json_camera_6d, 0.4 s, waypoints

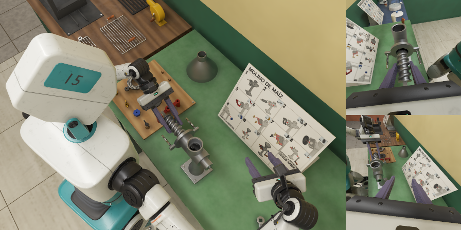R 265 137 973, -10 -35 93, 98 -22 3, 60. L 4 42 1226, 49 81 31, -79 57 -23, 43. Base. Camera 2096, -9 -47 -88
{"right": {"position": [0.265, 0.137, 0.973], "rotation": [-0.195, -0.912, -0.361, 0.975, -0.219, 0.027], "gripper": 0.060}, "left": {"position": [0.004, 0.042, 1.226], "rotation": [0.360, 0.136, -0.923, -0.792, 0.568, -0.225], "gripper": 0.043}, "base": [0.000, 0.000, 0.000]}

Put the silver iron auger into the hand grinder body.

{"right": {"position": [0.265, 0.137, 0.972], "rotation": [-0.196, -0.912, -0.362, 0.975, -0.220, 0.026], "gripper": 0.060}, "left": {"position": [0.008, 0.047, 1.220], "rotation": [0.363, 0.141, -0.921, -0.792, 0.568, -0.225], "gripper": 0.033}, "base": [0.000, 0.000, 0.000]}
